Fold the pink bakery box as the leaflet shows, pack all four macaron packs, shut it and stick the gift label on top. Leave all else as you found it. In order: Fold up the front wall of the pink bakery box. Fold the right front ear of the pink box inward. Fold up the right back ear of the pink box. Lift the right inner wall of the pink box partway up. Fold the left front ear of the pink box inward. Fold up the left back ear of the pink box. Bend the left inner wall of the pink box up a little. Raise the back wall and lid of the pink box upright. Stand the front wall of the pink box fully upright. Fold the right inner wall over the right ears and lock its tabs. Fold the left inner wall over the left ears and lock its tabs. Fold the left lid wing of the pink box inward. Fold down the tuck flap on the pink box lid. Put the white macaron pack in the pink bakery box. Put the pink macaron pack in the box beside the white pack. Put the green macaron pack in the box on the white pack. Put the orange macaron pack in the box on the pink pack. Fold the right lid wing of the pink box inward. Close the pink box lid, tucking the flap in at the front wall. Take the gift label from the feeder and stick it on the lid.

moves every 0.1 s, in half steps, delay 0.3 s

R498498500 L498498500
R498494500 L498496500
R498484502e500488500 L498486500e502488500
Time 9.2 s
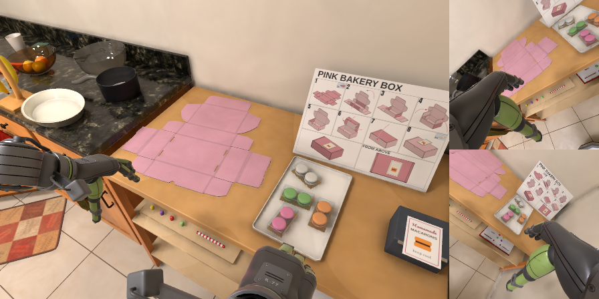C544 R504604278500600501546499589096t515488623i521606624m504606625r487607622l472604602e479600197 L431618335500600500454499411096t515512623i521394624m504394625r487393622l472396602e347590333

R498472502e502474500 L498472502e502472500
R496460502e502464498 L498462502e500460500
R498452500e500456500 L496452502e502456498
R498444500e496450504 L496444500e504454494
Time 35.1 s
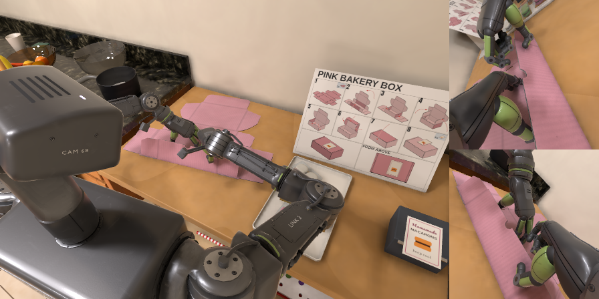C544 R471664416492596526471472592029t515517607i516578607m506544574r490540566l479539560e543633335 L452675432503600501403503523096t515513622i521394624m504390625r487393622l472396602e364620401

R528508453498500500500t501500500 Lm502521503
R566508453e555488435
R587506452496498498500 Lm501521503
R580506456496498498500 Lm501522503
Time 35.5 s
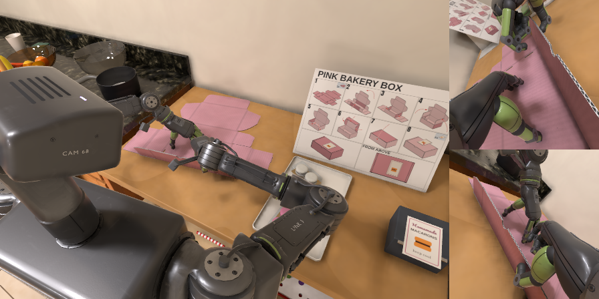C544 R467664404492596527471472592029t515516607i516578607m506544574r490540566l479539560e545635332 L452675432503600501403503523096t515513622i521394624m504391625r487393622l472396602e364620401

R545504474
R512500491498500500500 Lm501522502
R498498502 L486532493
hold
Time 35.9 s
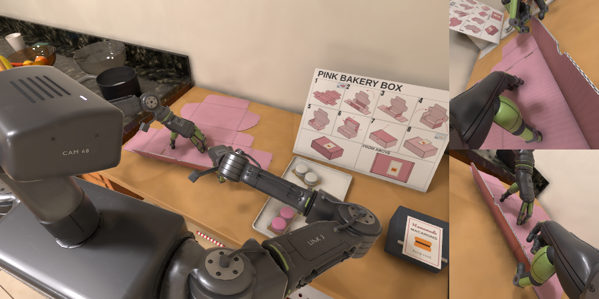C544 R484666393492597524470474592029t516516607i516578607m506544574r490540566l479539560e558632314 L452675432503600501403503523096t516513622i521394624m504392625r487393622l472396602e364620401

Lm502520502
hold
hold
Lm501516503
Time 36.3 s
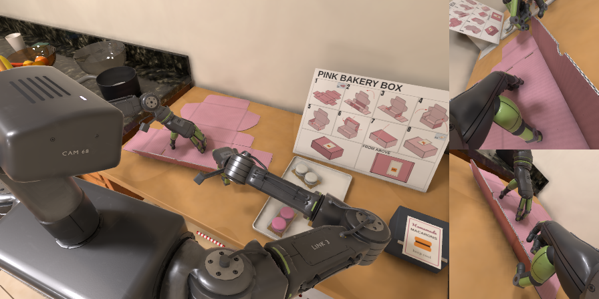C544 R484666393492597524470475592029t516516607i516578607m506544574r490540566l479539560e558632315 L452675431503600501403503523096t516512622i521394624m504395625r487393622l472396602e364620401

hold
Lm501515503
Lm501514503
hold
Lm500513503
hold
Lm500512503
hold
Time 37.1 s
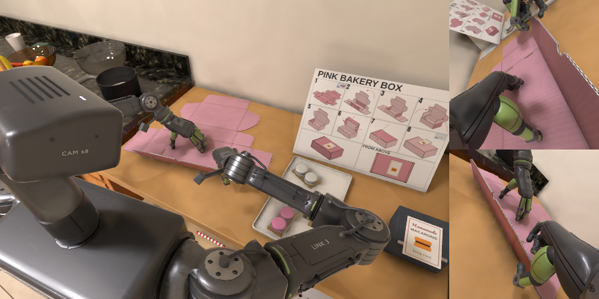C544 R484666393492597524470475592029t516516607i516578607m506544574r490540566l479539560e558632315 L452675432504600501403504523096t516512622i521394624m504396626r487393622l472396602e364620401

Lm500511502
hold
Lm500510502
hold
Lm501509502
hold
Lm501508502
hold
Lm500507502
hold
Lm500506502
hold
hold
Lm500506502
Lm500505502
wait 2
R513498523500496500500 Lm500504501
R526496545500490500500
R523492553500480500500
R511488551500474500500 Lm501504502
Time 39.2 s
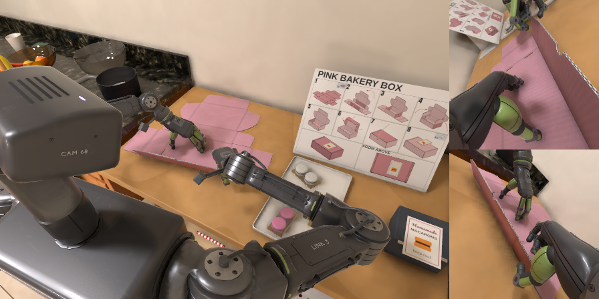C544 R484666393492597524470475592029t516516607i516578607m506544574r490540566l479539560e558631315 L451675431504600501403503523096t516511622i521394624m504395625r487393622l472396602e364620401

R497488552500466500500 Lm501503502
R483488553500458500500
R469486549500456500500 Lm501503503
R454486540500456502500
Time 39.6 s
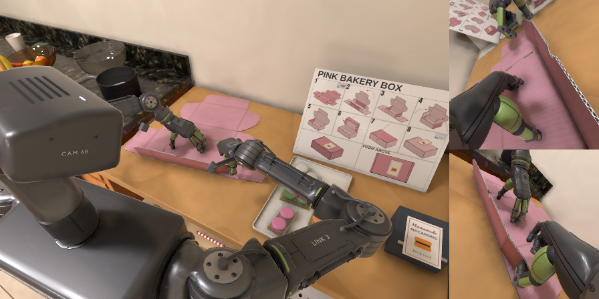C544 R488664404489597522456476586029t516516607i516578607m506544574r490540566l479539560e557625320 L451675431503600501403503523096t515511622i521394624m504395625r487393622l472396602e364620401

R441490525502458502500 Lm500502503
R433492513502460500500
R434498499500464500500
R437504487500468500500e466506534
